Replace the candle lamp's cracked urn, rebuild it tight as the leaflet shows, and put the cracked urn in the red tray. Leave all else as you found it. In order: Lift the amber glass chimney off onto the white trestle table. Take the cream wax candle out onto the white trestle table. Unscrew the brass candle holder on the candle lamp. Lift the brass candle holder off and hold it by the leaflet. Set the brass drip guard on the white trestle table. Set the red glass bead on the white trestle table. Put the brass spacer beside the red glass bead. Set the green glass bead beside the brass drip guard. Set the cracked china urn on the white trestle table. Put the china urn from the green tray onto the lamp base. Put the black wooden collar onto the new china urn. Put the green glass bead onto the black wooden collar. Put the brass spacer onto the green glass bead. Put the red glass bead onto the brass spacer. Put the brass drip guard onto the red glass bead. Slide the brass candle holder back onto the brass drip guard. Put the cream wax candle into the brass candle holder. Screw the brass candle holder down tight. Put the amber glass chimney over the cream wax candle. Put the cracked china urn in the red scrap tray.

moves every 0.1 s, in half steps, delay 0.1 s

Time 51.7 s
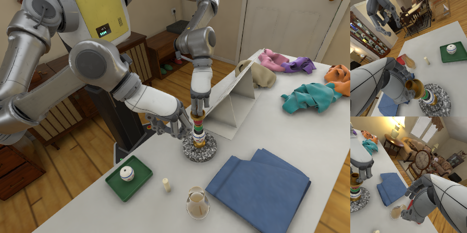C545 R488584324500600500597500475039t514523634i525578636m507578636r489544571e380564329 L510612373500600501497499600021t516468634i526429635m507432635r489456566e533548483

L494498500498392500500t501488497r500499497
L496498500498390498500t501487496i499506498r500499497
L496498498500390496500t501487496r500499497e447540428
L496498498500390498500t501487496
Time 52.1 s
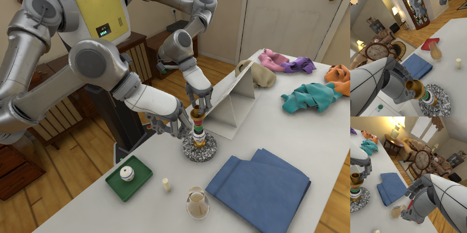C545 R488584324500600500597500475039t514523634i525578636m507578636r489544571e380564329 L510612373499600500425499566021t515469634i525430635m507433635r489456563e525560474

L496498500500412498500t500493499i500502500m500502500r500500499
L496498500502446496500t500499500i500499500m500499500r500500502e464502449
L498498500502480496500t500499500i500499500m500499500
L498498500500508498500t500500499i500499500m500499500
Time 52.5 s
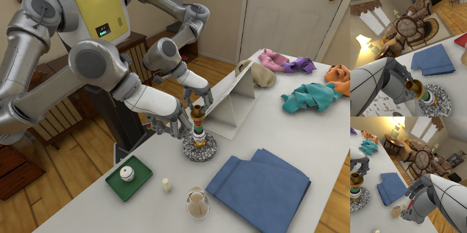C545 R488584324500600500597500475039t514523634i525578636m507578636r489544571e380564329 L509612373500600500404500528024t515471634i526429635m507431635r489455563e517563464

L500498502500544500500i500498501m500499500e528480526
L500498502500582500500t500501500i500497501m500499500
L500496504500602500500t499504500i500495500m500495499e555464568
L500496506498610500500t499504500m500494499r500501504
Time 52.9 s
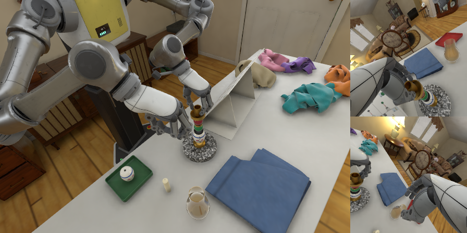C545 R488584324500600500597500475039t514523634i525578636m507578636r489544571e380564329 L509612372500600501431499573029t515473634i526426636m507428635r489455564e526557474

L500496504498610502500m500495500r500501505
L500498504500610504500t500501500r500501506e532436532
L500496502500600504500
L502494502498586502500t500499500
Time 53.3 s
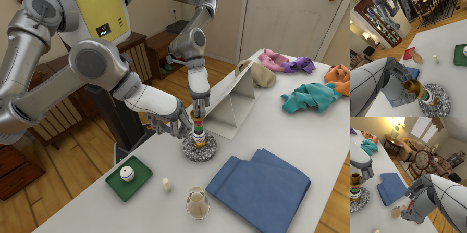C545 R488584324500600500597500475039t514523634i525578636m507578636r489544571e380564329 L509612373501600502505498600036t514475634i526424635m507423635r489457570e533544481

L502494502498576502500r500500501
L504494502498574502500
L502494500500576502500e478536466
L498494502500580502500e467570453
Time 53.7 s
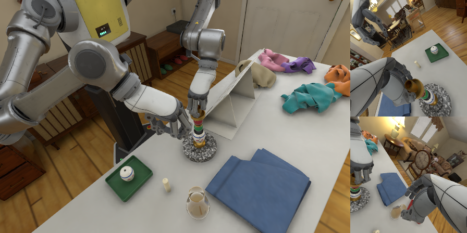C545 R488584324500600500597500475039t514523634i525578636m507578636r489544571e380564329 L510612372502600500559499581035t514475634i526424635m507423635r489457571e532540476

L498498504502590502500
L496498504502600502500i500501500m500501500
L492496503502578502500t501496500i500505500m500505500
L492496503502546502500
